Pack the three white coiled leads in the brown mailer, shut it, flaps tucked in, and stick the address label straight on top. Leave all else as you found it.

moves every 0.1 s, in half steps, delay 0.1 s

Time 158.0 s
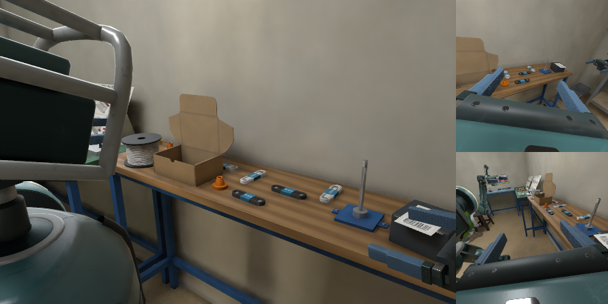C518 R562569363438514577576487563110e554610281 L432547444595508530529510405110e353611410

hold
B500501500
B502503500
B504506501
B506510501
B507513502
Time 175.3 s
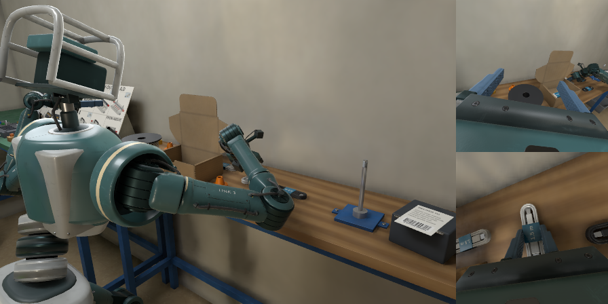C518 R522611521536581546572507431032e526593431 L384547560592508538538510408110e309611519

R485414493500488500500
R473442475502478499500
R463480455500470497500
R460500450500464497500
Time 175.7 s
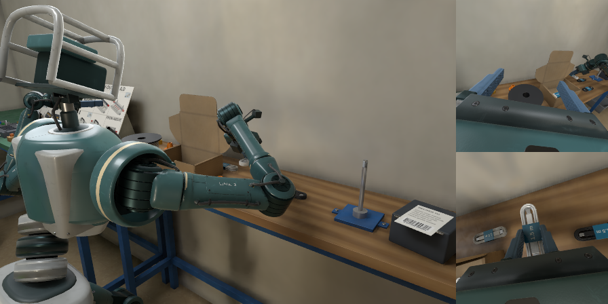C518 R519595519532581549578507438032e528587432 L384547560592508538538509408110e309611519

R458496459500462500500
R456494470500462500500
R457490477500464497500
R454486481500464497500
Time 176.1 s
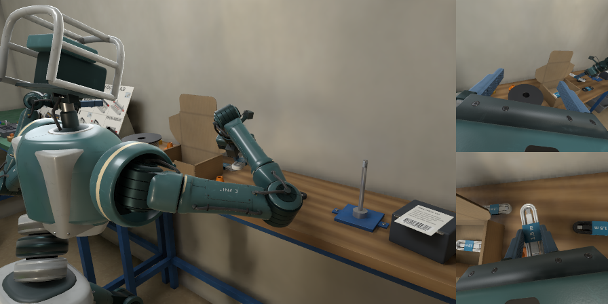C518 R510594510519580556592506461032e529587422 L384547560592508538538510408110e309611519

R454482484499462498500
R454482491499462498500
R452482498500464500500
R449482504502464499500
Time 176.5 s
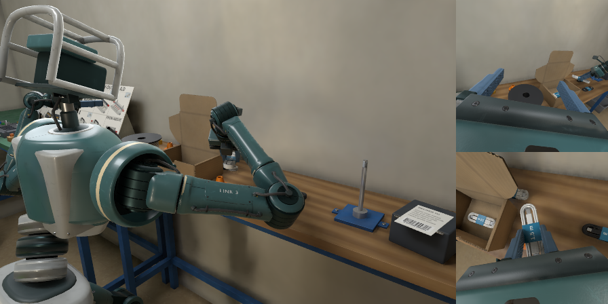C518 R500591507504580559599504487032e530587419 L384547560592508538538510408110e309611519

R447482511500464497500
R445484520500464497500
R444488525499464498500
R443490531500464500500
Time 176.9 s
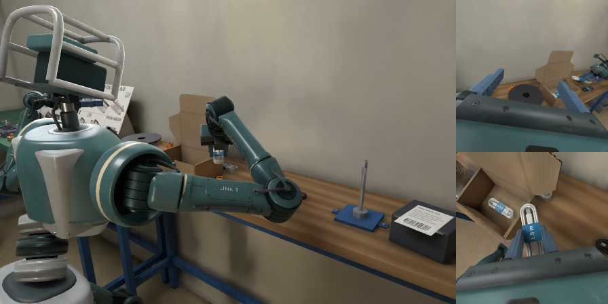C518 R489587509490580559599503513032e529586426 L384547560592508538538510408110e309611519

R444492538502462499500
R444494545500464497500
R444496550500464497500
R447496553500464497500
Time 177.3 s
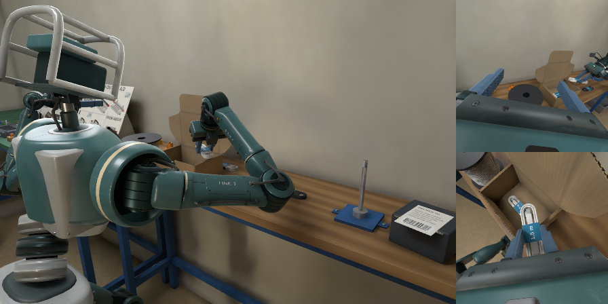C518 R477585517475580554592502540032e526585438 L384547560592508538538510408110e309611519

R450498553499464498500
R454500553499464498500
R458504552502464499500
R463506548502464499500
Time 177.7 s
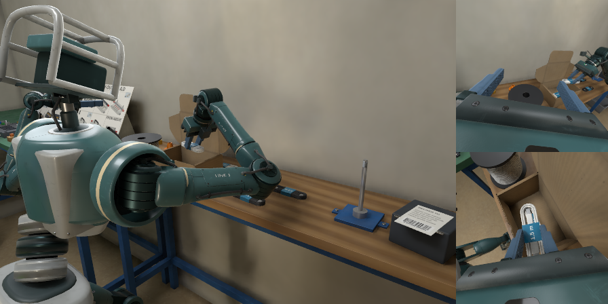C518 R467585528463581545578501563032e520583452 L384547560592508539538510408110e309611519

R469508539502468499500
R482504523502480499500
hold
hold
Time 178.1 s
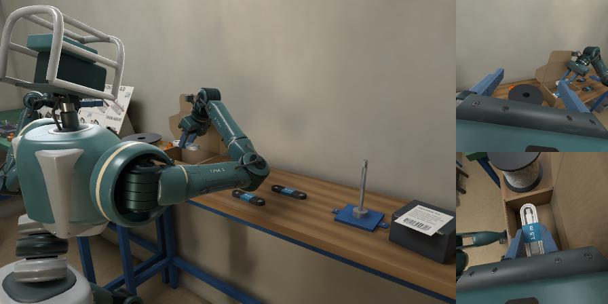C518 R460586536454581536562500578032e514583461 L384547560592508538538510408110e309611519

hold
R500524503
R497552507
R496572508
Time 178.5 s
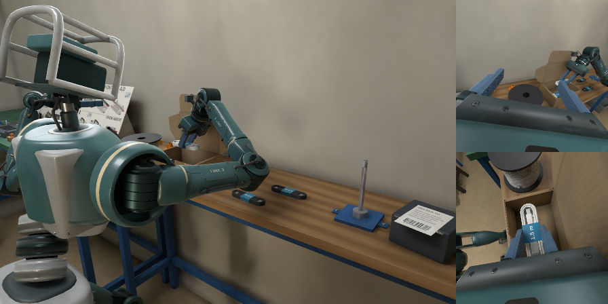C518 R460588536454581537562500578032e514583460 L384547560592508538538510408110e309611519

R496574508500498500500
R497568507
R497556507
R498542504
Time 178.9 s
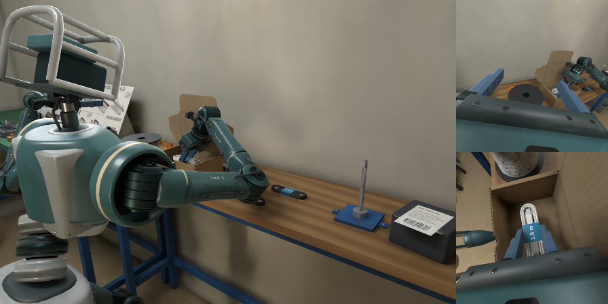C518 R459603538454581536561500579032e514592458 L384547560592508538538510408110e309611519

R500530500
R502516499
R500506500500500500520
hold
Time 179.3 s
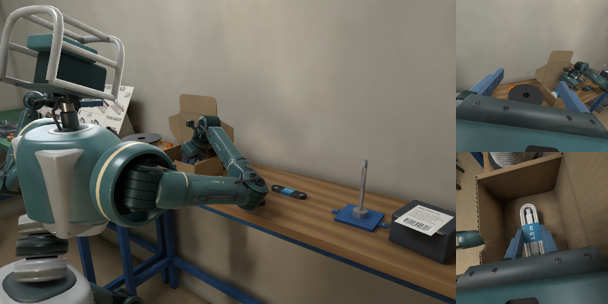C518 R459609538454581536561500579032e514595457 L384547560592508538538510408110e309611519

hold
hold
hold
hold
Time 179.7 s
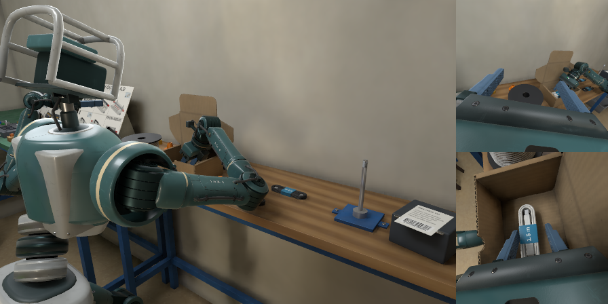C518 R459609539454581536561500579052e514595457 L384547560592508538538510408110e309611519

R502472496
R504440495
R507410495
R510402490500502500526
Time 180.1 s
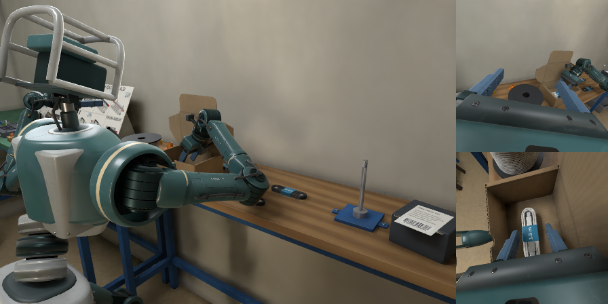C518 R460601538454581536561500579052e514592458 L384547560592508538538510408110e309611519

R521410470500504500500
R530430446498508501500e524472475
R539462423498512501500e534498448
R546490413498518501500
